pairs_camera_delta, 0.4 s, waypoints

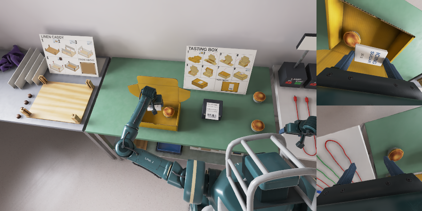R 697 146 1086, 13 30 94, -98 -11 17, 81. L -24 -2 1244, 11 30 95, -99 4 10, 84. Base. Camera 1220, -9 -50 -86

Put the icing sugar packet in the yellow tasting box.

R: position x=+0 y=+0 z=+0 rotation rx=-0.1 ry=+0.0 rz=+0.0 grip=+1 | L: position x=-22 y=-21 z=+37 rotation rx=+0.9 ry=+4.0 rz=+7.8 grip=-2 | base forward=+0 left=+0 turn_left=+0.0
